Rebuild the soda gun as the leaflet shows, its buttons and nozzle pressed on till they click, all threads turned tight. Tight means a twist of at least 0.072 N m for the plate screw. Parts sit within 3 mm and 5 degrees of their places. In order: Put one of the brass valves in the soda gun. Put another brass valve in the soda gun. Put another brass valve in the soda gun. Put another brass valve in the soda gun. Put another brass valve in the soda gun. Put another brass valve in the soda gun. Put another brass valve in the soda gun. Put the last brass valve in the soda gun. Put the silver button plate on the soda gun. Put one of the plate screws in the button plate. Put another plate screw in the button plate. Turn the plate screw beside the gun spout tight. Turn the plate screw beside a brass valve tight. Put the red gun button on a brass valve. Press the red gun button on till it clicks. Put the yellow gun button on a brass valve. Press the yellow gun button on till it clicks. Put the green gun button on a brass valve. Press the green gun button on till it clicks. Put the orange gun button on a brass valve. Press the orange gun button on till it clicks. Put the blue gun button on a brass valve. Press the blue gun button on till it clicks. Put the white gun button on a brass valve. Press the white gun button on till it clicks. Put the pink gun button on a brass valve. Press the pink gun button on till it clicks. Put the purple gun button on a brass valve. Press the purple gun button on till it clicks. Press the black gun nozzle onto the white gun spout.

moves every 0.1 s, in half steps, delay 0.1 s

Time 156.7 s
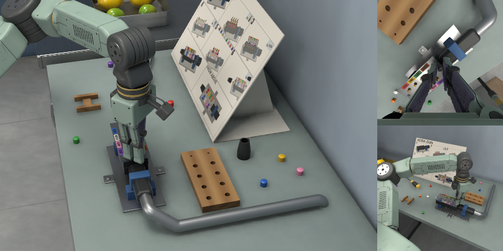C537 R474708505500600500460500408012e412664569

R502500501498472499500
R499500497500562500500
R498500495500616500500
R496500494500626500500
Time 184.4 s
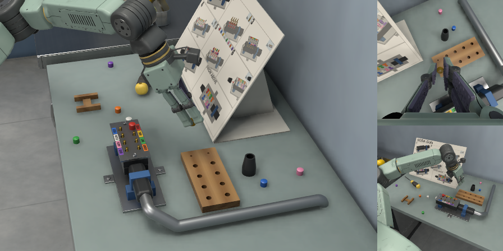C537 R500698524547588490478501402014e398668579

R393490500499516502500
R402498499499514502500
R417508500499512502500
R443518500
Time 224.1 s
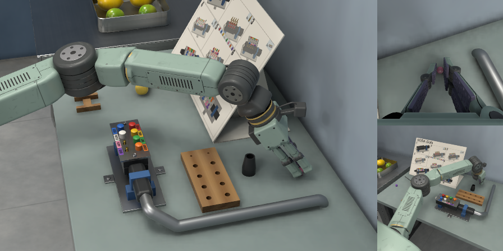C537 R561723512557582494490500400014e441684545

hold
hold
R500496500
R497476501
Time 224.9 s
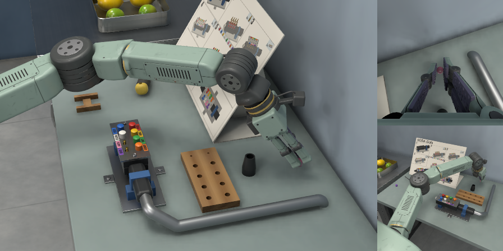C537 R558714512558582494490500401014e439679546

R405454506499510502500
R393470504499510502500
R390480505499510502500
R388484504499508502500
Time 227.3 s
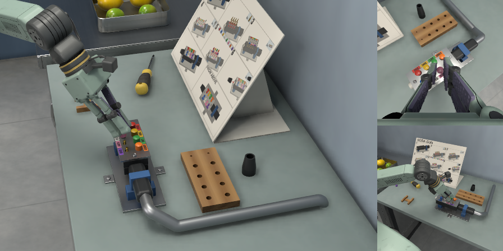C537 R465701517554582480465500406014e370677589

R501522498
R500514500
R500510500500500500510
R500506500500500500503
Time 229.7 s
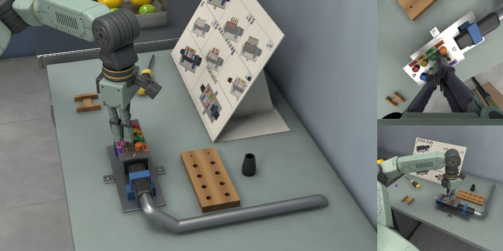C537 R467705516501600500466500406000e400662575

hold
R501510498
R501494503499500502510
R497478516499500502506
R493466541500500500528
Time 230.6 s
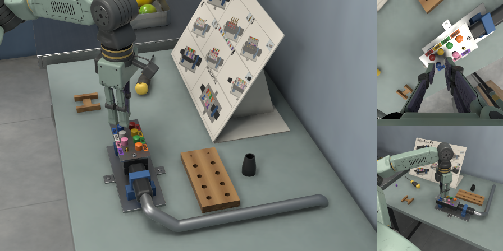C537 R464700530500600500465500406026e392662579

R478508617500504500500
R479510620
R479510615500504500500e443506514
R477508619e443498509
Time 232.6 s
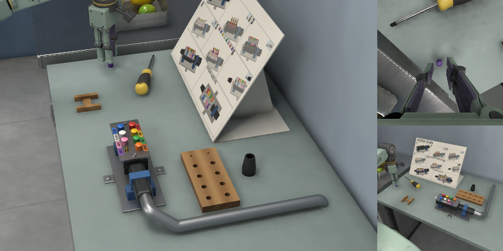C537 R447719624500600500456500410028e366678590

R500502500
R502512501
R502520501
R502524501
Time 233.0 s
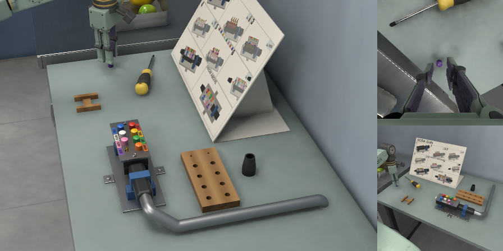C537 R447720624500600500456500410028e366678590

R501520503
R501512503
R502506501
hold
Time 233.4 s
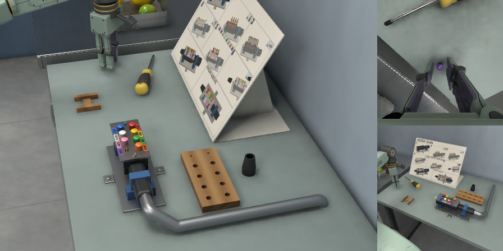C537 R447724625500600500456500410028e365680590

R500502500500500500472
hold
hold
hold
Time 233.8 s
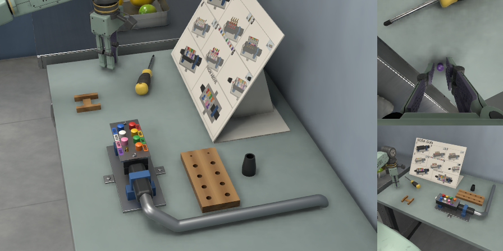C537 R447724625500600500456500410021e365680590

hold
hold
hold
hold
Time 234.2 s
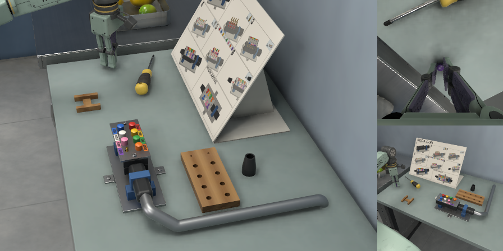C537 R447724625500600500456500410013e365680590

R501484498
R501458494
R504432476
R510422449500502500500
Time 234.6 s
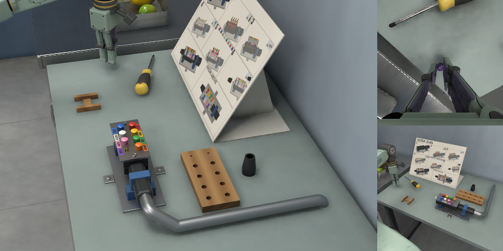C537 R447719624500600500456500410013e366679590

R516428421
R518446403
R518466392499502502500
R519478386
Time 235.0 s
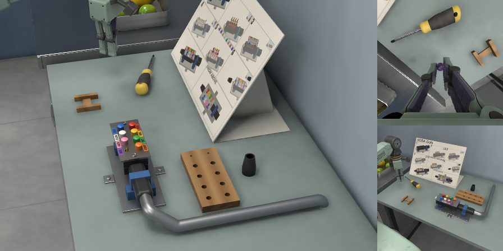C537 R450706607500600501455501411013e366671588

R521486385498502499500
R522488383498502499500
R521488385
R521488385497502501500
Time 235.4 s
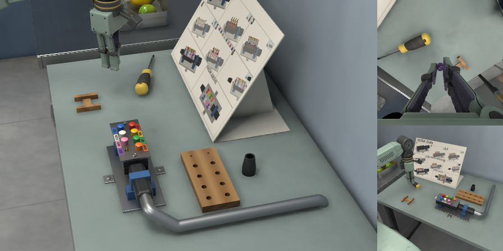C537 R454702584500600501454501411013e367667586

R520488382
R520488384498502499500
R520486384498502499500
R521486385498504499500
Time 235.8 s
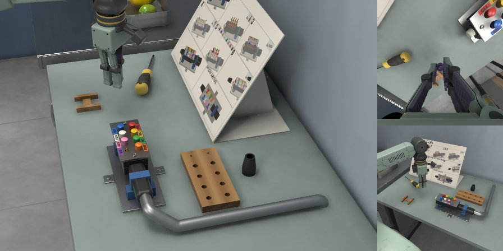C537 R458700561500600501453501412013e373662584

R522488383
R521488385e562490480
R521488385498502499500e573502480
R521490385e574496472
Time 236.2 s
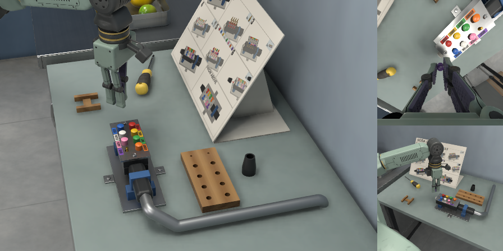C537 R463697537500600500451500413013e384658579

R518496392e566486466
R516502402500502500500e566502471
R513514422e562520480
R511524452e541524492
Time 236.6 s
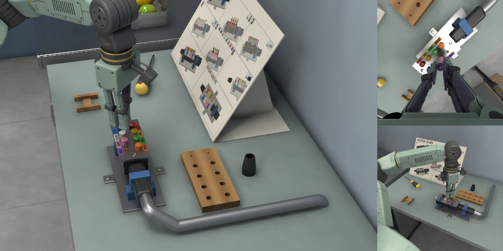C537 R466697515500600501450501414013e399657573

R505522478
R501512492498500499500
hold
hold
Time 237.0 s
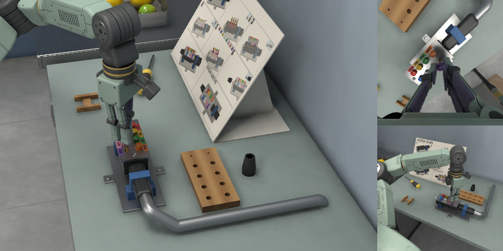C537 R467700511500600500450500414013e404660572

R500500500
R503506499
R505518498
R506524496
R505524498
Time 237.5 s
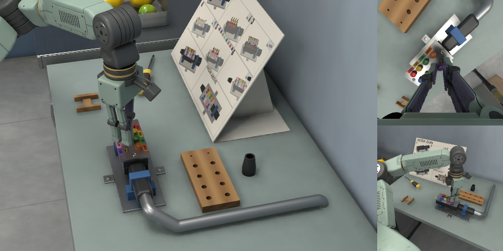C537 R468702510500600500450500414013e405661572

R503518499
R500512500
R499506502500500500510
R499504502500500500504
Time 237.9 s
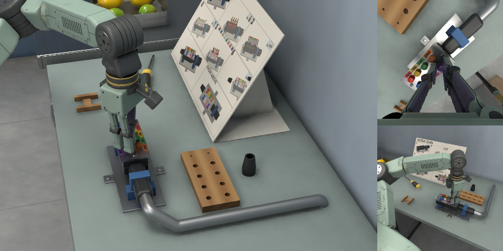C537 R469706510500600500450500414013e405662572

R500502500
hold
R500494500
R500488500
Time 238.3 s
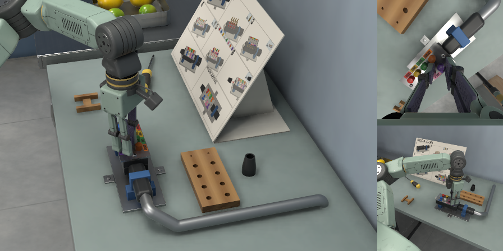C537 R468706510500600500450500414023e405663573

R500486500500500500481
hold
hold
hold
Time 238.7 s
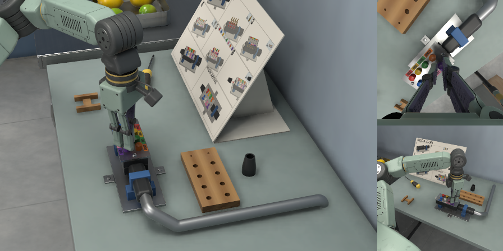C537 R468704510500600500450500414007e405662572

hold
hold
R500508500
R500518500
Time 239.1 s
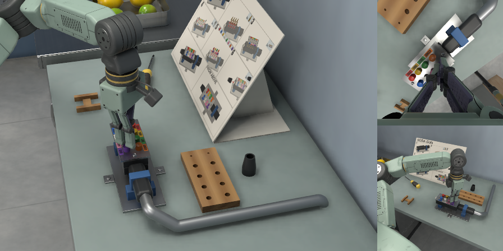C537 R468704510500600500450500414000e405662572

R500524500
R500524500
R500528500
hold
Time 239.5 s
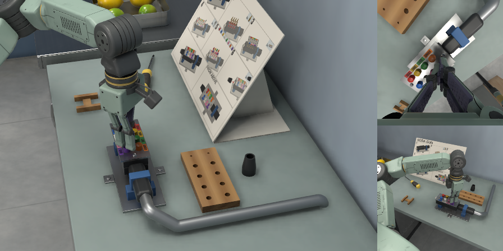C537 R468705510501600500450500414000e405662573

hold
R500510500
R503494499499500502510
R516480498499500502506
R534468498497494497540
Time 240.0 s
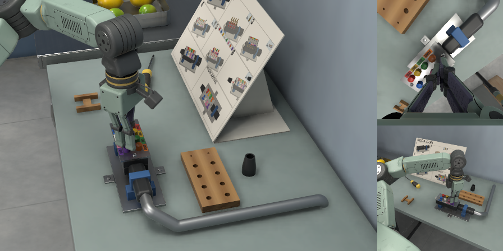C537 R469705510500600500450500414003e405662572

R561474497490472484538
R584488494483448470500e510524507
R595500494481434461500e509536513
R596506495483434455500e513546515
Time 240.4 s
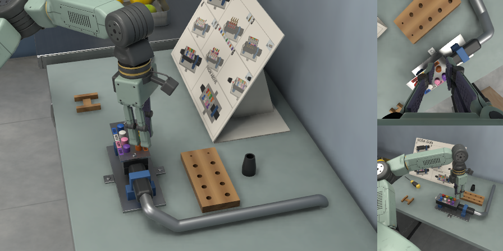C537 R480700509510599495466498406028e408662571

R596506497488432453500e514528504
R594508496493432453500e518504490
R594508496499432453500e531504479
R592510495504434453500e549506465
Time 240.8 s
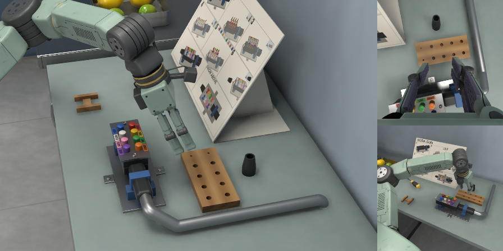C537 R499702509542591499512493401050e411668571

R591518497508434453500e564510450
R588524500514434454500e580520435
R575536499516440459500
R563546498517448466500
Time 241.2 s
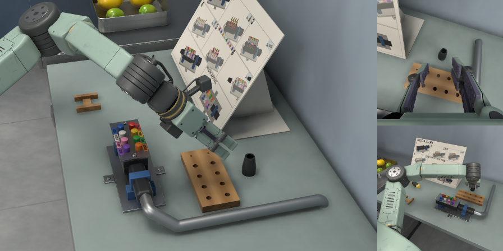C537 R518705509562574528553488416050e424670562

R539546500512470479500
R520540500
R505526502501498498500
hold
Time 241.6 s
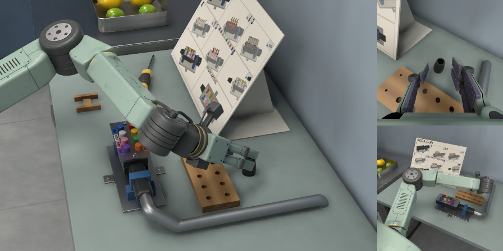C537 R527714508563561548569484430050e434674551

hold
hold
R510510511
R520520520
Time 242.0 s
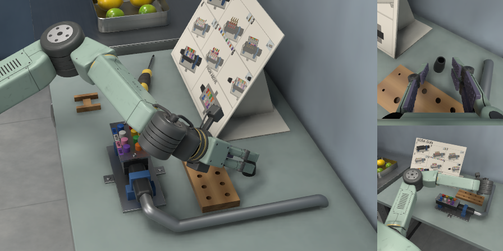C537 R527715508563561548569484430050e434675551

R525526522
R520520518
R515514511
R509508509500500500460
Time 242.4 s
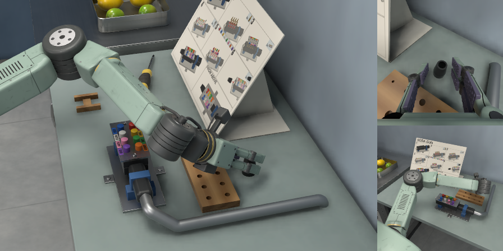C537 R531720512563561548570484430050e435677552

R505504504500500500460
R502502501500500500460
R500500500500500500460
R500500500500500500462
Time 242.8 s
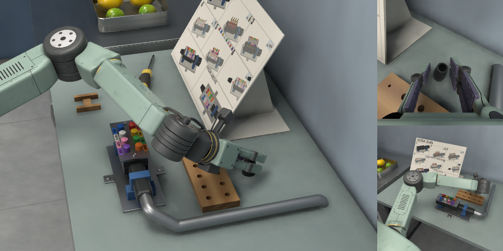C537 R533721513563561549570484430038e435678552

R500500500
hold
hold
R498496499
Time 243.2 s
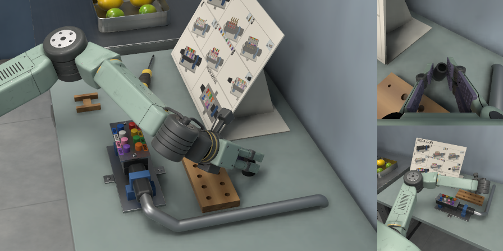C537 R533721513563561549570484430028e435678552

R497472501498500499500
R491446505494498499500
R471426515478494499500
R450426528461490500500
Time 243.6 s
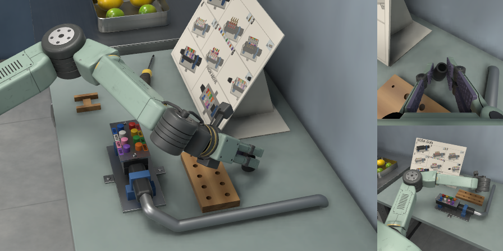C537 R532716514563562548570483430028e434676553

R426442543445486500500
R410466549442484502500
R401484554440484502500
R398494555440484501500
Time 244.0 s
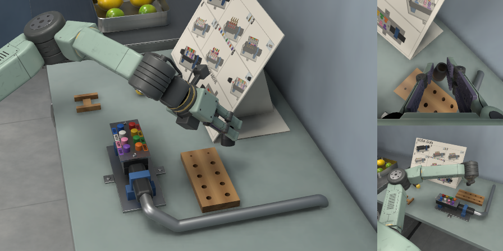C537 R518704521560574530575462446028e421676567

R396500556439484503500
R401502554442486502500
R436500535462490502500
hold
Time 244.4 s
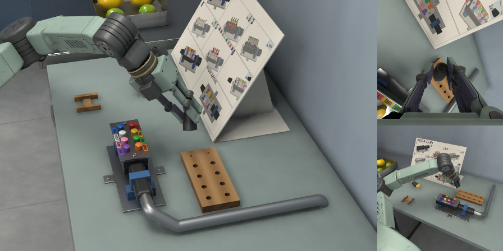C537 R498702532558582504579445473028e400690584

R498502499
hold
hold
Re483472503
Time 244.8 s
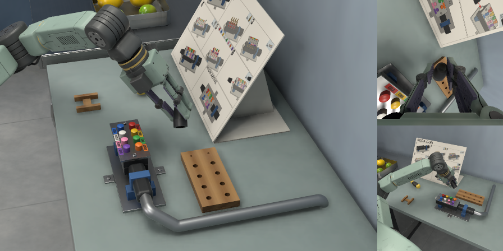C537 R494703534557582499580444478028e397692585

Re467442505
Re458418501
Re458418496
Re460420491
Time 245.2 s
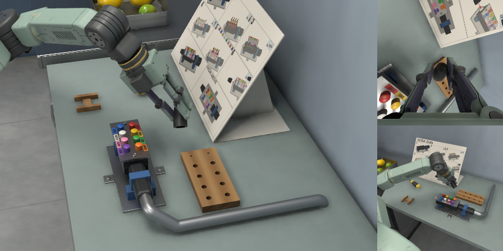C537 R494703534557582500580444478028e392682586

Re463420485
R500500500e465420480
Re468422474
Re470422469
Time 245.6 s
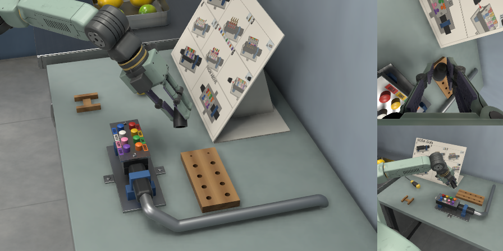C537 R494703533557582500580444478028e385666583

Re475430469
hold
Re493484492
R499502502
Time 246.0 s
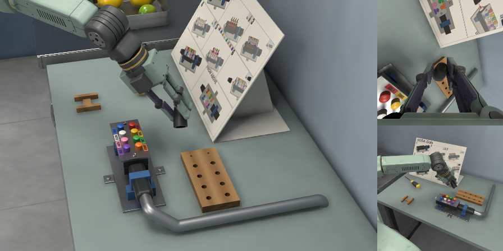C537 R495703533557582500580444478028e380652577

hold
hold
R460500521476494500500e457568546
R419498543452488500500e409622575
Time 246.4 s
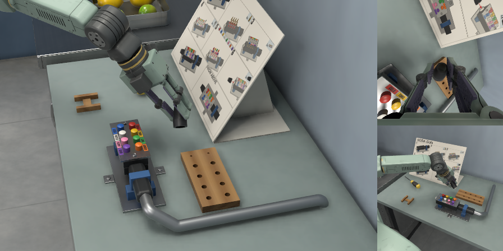C537 R494703534557582499580444478028e380652577

R397498559441484500500e377636569
R395502558440484502500
R399514553440486501500
R404530551440486501500
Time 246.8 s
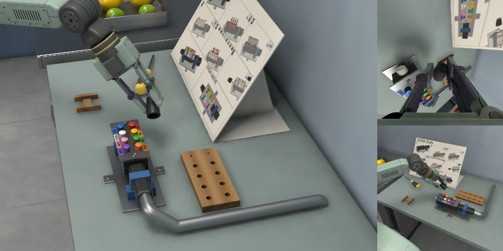C537 R476703543559578476581441507027e358676589

R424550542447488500500
R448562527460490502500
R472560514475496502500
R489546504
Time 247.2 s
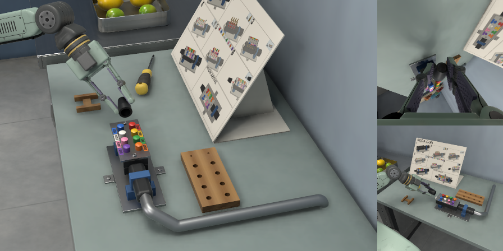C537 R461711552562565455579449535027e338700589

R496528500
hold
hold
hold
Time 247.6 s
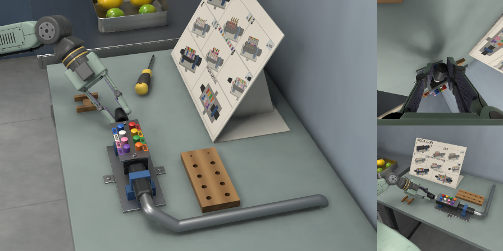C537 R459718552561563453579451537027e335705588

R504500491
R506500483
R507500479
R506500483
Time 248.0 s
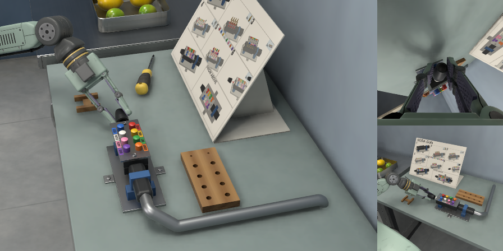C537 R460718551561563453579451537027e336705588

R503500484
R503500484
R505500485
R506500483500500500500
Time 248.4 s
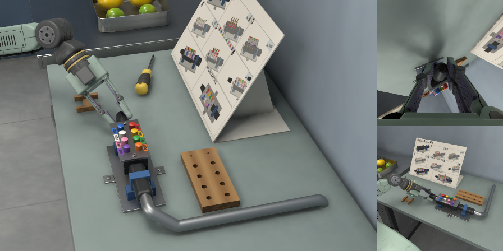C537 R461718548562563453579451537028e337704589

R505500478
R507502475
R508502473
R509502471
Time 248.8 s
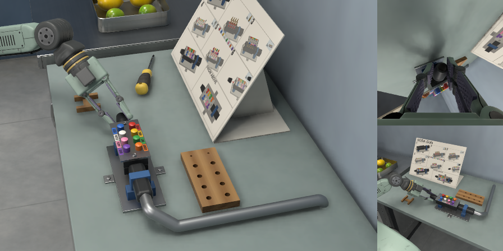C537 R461717547562564454579451537027e337702589

hold
hold
hold
R504502486
R502502496498502499517
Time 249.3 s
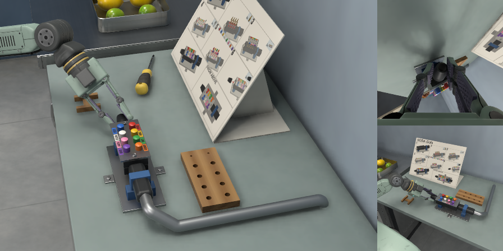C537 R461718546562564454578451537027e337702589

R501500498
R503502499
hold
hold
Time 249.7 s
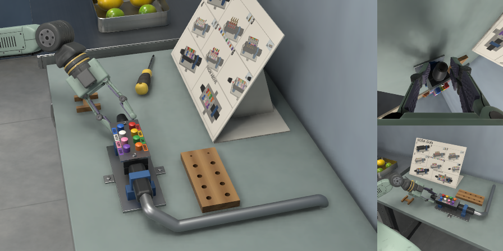C537 R461718545562563453579451537045e337703589

hold
R497496503500500500505
R483484512e486506496
R470468522501500503500
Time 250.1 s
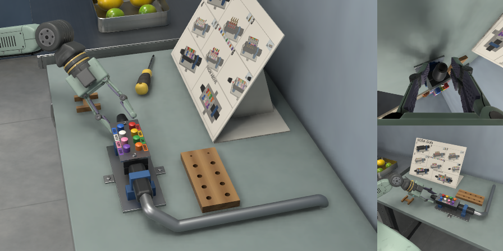C537 R461717546562563453579451537049e337703589

R466450526508496512500
R469434525516494527500
R476422520524490539500
R483420512528488545500
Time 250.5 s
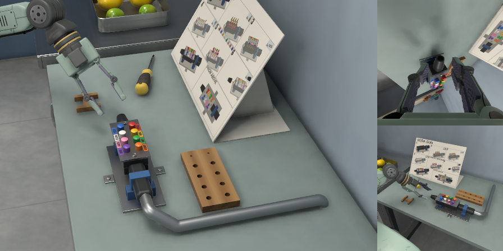C537 R454706551555573460583458536050e335693588

R490430508526490540500
R494448504517494530500
R497472503510496518500
hold
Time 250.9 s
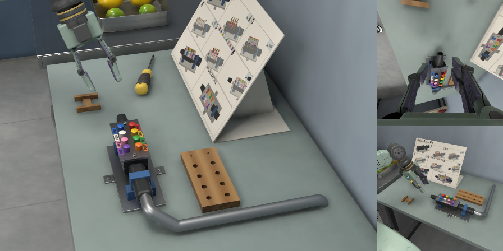C537 R452694553536590475589474536050e344666584

hold
hold
hold
hold
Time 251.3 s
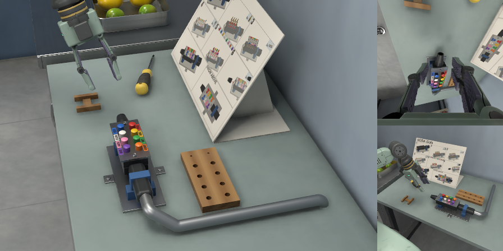C537 R452693553535591476590475537050e345664583

hold
hold
hold
hold
